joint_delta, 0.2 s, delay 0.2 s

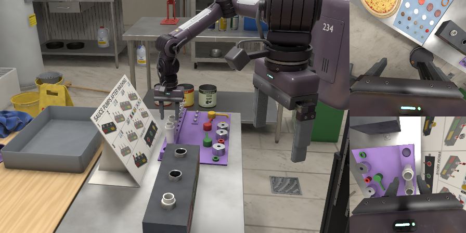R joints 97 77 -123 92 -64 1 -139, 412 -469 952, 0 0 -100, 90 -44 0, 47. L joints -19 139 27 99 -81 45 123, 456 342 1297, 0 0 -100, 0 -100 0, 110. Torso joints 863. Base. Camera 774 817 1601, -26 -86 -44, -96 29 -2

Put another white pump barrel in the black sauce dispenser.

R455474491472552504502500 L501500500501500500500500 B500500500
